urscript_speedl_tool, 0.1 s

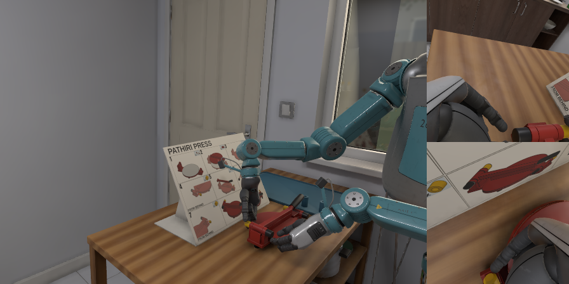R 118 406 792, -16 53 -84, 37 81 45, 10, tips 14 29 124, 15 65 125, 7 44 67. L 194 408 710, -49 54 69, 62 -34 71, 7, tips 14 -31 124, 17 -62 126, 6 -44 74. Base. Camera 466, 1 21 98, 100 -4 0

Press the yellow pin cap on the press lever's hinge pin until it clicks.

speedl(in_tool([0.019, -0.004, -0.016, 0.00, 0.00, 0.00]), a=5) # right
rq_move(223) # right
set_thumb([0.000, 0.000, 0.000]) # right
set_index([0.001, 0.012, -0.002]) # right
set_middle([-0.005, 0.000, 0.017]) # right
speedl(in_tool([0.005, 0.003, -0.032, 0.00, 0.00, 0.00]), a=5) # left
rq_move(240) # left
set_thumb([0.000, 0.000, 0.000]) # left
set_index([0.000, 0.000, 0.000]) # left
set_middle([0.000, 0.000, 0.000]) # left
set_base([0.000, 0.000, 0.00])
